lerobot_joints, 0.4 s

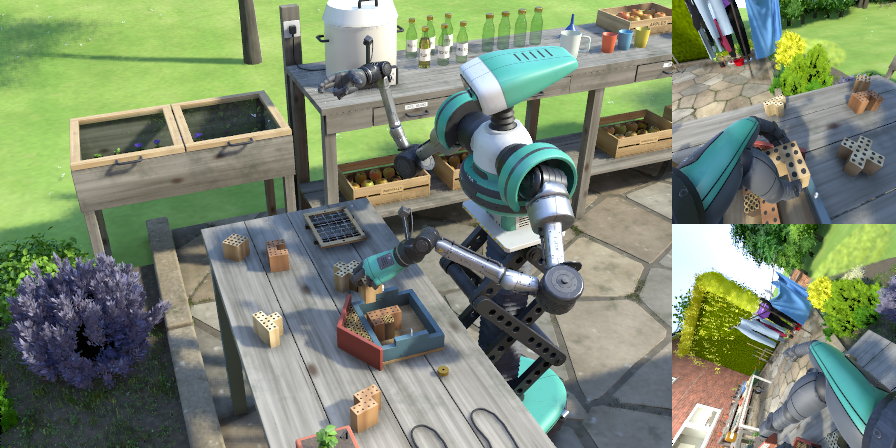R joints 23 36 51 126 91 -85 85, 383 -357 498, 40 91 10, 91 -38 -15, 96, tips 15 -12 123, 24 105 124, 6 106 125, -10 40 66, -21 39 59. L joints 28 59 -27 124 57 -59 56, 476 149 153, 0 -52 -86, -100 -1 0, 54, tips 15 -9 124, 24 -78 125, 6 -78 125, -10 -42 56, -22 -42 51. Torso joints 278. Base. Camera 997 1614 1263, -24 -82 -52, -95 30 -4
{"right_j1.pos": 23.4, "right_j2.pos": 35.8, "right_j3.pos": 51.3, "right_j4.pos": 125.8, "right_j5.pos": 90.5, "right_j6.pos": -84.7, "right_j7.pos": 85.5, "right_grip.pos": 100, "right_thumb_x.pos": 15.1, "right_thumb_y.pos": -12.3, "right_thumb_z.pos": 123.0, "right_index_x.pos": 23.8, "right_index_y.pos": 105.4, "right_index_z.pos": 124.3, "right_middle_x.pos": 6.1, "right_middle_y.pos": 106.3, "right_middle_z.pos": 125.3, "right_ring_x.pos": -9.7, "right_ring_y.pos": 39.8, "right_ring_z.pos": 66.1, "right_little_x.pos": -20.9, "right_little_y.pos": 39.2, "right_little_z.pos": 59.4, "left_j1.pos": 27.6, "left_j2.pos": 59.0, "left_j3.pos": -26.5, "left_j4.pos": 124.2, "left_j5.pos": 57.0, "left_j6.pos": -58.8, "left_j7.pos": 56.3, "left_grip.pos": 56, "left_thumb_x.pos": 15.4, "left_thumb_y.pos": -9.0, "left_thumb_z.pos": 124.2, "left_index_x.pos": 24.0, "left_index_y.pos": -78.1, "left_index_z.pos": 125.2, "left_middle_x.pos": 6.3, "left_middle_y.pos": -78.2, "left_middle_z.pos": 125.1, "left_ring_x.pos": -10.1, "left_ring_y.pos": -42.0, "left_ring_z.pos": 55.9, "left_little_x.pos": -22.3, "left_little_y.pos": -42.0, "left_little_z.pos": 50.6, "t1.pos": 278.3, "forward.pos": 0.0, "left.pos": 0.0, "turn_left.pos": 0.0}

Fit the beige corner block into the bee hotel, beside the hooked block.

{"right_j1.pos": 23.4, "right_j2.pos": 35.8, "right_j3.pos": 51.3, "right_j4.pos": 125.8, "right_j5.pos": 90.5, "right_j6.pos": -84.7, "right_j7.pos": 85.5, "right_grip.pos": 100, "right_thumb_x.pos": 14.9, "right_thumb_y.pos": -12.0, "right_thumb_z.pos": 123.1, "right_index_x.pos": 23.1, "right_index_y.pos": 105.6, "right_index_z.pos": 124.3, "right_middle_x.pos": 5.9, "right_middle_y.pos": 106.3, "right_middle_z.pos": 125.3, "right_ring_x.pos": -9.8, "right_ring_y.pos": 39.8, "right_ring_z.pos": 65.9, "right_little_x.pos": -20.6, "right_little_y.pos": 39.3, "right_little_z.pos": 59.3, "left_j1.pos": 25.9, "left_j2.pos": 59.2, "left_j3.pos": -26.9, "left_j4.pos": 123.4, "left_j5.pos": 56.5, "left_j6.pos": -56.8, "left_j7.pos": 55.3, "left_grip.pos": 41, "left_thumb_x.pos": 16.3, "left_thumb_y.pos": -24.3, "left_thumb_z.pos": 122.6, "left_index_x.pos": 23.1, "left_index_y.pos": -70.4, "left_index_z.pos": 124.3, "left_middle_x.pos": 6.1, "left_middle_y.pos": -69.9, "left_middle_z.pos": 123.2, "left_ring_x.pos": -10.2, "left_ring_y.pos": -41.9, "left_ring_z.pos": 56.5, "left_little_x.pos": -21.8, "left_little_y.pos": -41.7, "left_little_z.pos": 51.0, "t1.pos": 278.3, "forward.pos": 0.1, "left.pos": 0.0, "turn_left.pos": 0.0}
